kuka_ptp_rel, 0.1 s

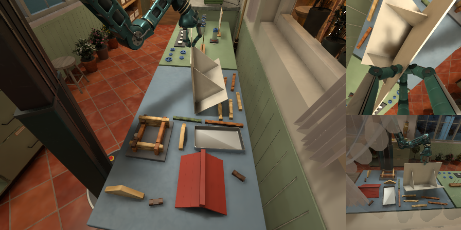R joints -29 26 95 -35 -89 -137, 539 162 299, 10 -4 -99, -91 41 -11, 0, tips 0 -11 150, 6 3 148, -5 3 148. Torso joints 813. Base. Camera 162 -619 666, 23 66 -71, 94 -35 -3

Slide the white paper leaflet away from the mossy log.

PTP_REL {A1 -1.60, A2 -0.62, A3 1.09, A4 -0.99, A5 -1.33, A6 1.16}
GRIP(14.2)
